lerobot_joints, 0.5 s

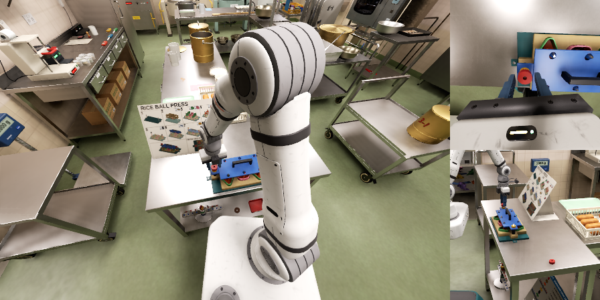R joints -34 22 128 1 30 -168, 392 225 114, -1 1 -100, 37 -93 -1, 41. Torso joints 560. Camera -1 154 735, 62 3 -78, 5 -100 0
{"j1.pos": -33.9, "j2.pos": 21.5, "j3.pos": 128.2, "j4.pos": 0.8, "j5.pos": 30.3, "j6.pos": -168.3, "grip.pos": 37, "t1.pos": 560.0}

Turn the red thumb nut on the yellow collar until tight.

{"j1.pos": -33.9, "j2.pos": 21.5, "j3.pos": 128.2, "j4.pos": 0.8, "j5.pos": 30.4, "j6.pos": -168.3, "grip.pos": 1, "t1.pos": 560.0}
